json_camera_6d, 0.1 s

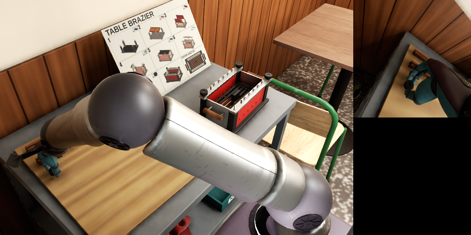R -344 144 905, 0 76 65, -65 -49 57, 19, tips 15 28 124, 24 63 125, 7 61 125, -10 41 58, -21 40 53. Base. Camera 738, 0 -76 -65
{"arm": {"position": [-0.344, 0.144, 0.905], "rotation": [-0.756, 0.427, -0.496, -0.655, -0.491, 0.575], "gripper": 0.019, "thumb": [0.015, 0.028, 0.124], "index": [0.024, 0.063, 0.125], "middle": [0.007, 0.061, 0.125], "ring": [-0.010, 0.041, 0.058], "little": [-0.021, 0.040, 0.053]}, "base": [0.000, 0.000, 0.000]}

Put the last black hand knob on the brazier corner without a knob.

{"arm": {"position": [-0.343, 0.101, 0.869], "rotation": [-0.756, 0.427, -0.496, -0.655, -0.490, 0.575], "gripper": 0.004, "thumb": [0.015, 0.039, 0.121], "index": [0.023, 0.058, 0.124], "middle": [0.006, 0.056, 0.123], "ring": [-0.011, 0.042, 0.056], "little": [-0.021, 0.040, 0.052]}, "base": [0.000, 0.000, 0.000]}
